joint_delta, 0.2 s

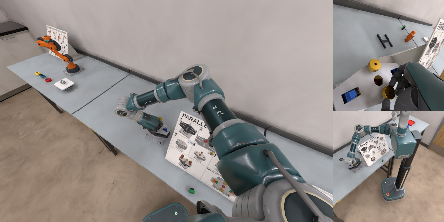R joints 86 15 -117 79 -90 98 -3, 508 -92 918, 0 1 -100, -37 -93 -1, 13, tips 17 28 107, 17 69 108, 6 43 74, -10 40 66, -21 39 59. Torso joints 798. Base. Camera 127 -30 1515, 60 -23 -76, -36 -93 0

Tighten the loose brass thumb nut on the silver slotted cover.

R501500500500501501500487t501514493i503482492m500500497r500500497l501500497 B500500500
